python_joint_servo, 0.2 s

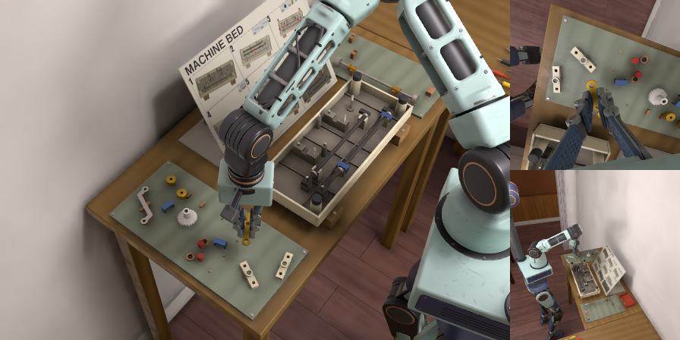R joints 40 58 70 121 -69 58 140, 430 99 88, 1 0 -100, 94 33 1, 10. Torso joints 441. Base. Camera 160 663 1093, 25 -56 -79, -92 -40 -1
arm.servo_j([0.700, 1.005, 1.221, 2.114, -1.208, 1.010, 2.446])
arm.gripper.move(0.010)
torso.move(0.441)
base.move(0.000, 0.000, 0.000)

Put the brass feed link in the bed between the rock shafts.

arm.servo_j([0.808, 0.988, 1.279, 2.167, -1.190, 1.036, 2.245])
arm.gripper.move(0.000)
